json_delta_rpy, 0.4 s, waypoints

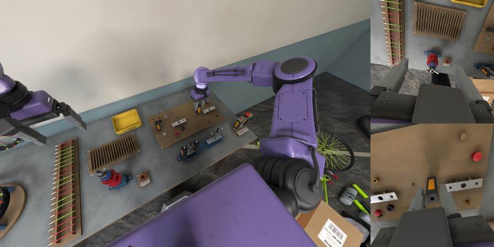R 544 -343 63, -1 1 -100, 3 -100 -1, 32. L 443 201 312, 0 0 -100, 0 -100 0, 94. Base. Head -27 55. Camera 115 -33 620, 52 -26 -82, -45 -89 0

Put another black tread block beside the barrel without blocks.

{"right": {"position": {"x": 0.0, "y": 0.0, "z": 2.0}, "rotation": {"roll": 0.2, "pitch": -0.2, "yaw": -0.6}, "grip": 0.13}, "left": {"position": {"x": 0.9, "y": 0.4, "z": 0.7}}, "base": {"forward": -0.8, "left": 0.0, "turn_left": 0.0}}
